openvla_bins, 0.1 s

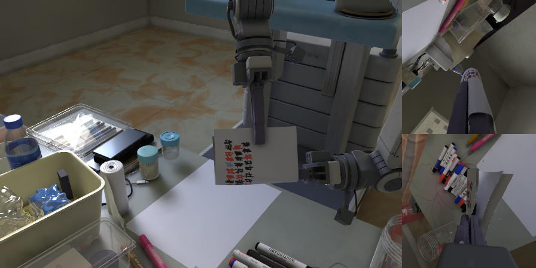R 104 7 642, 4 100 -5, -5 6 100, 2. L 103 77 654, -100 4 -6, 5 -13 -99, 2. Camera 561, 0 -85 -53

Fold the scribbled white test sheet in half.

128 128 128 128 128 128 0 128 128 128 131 128 128 0
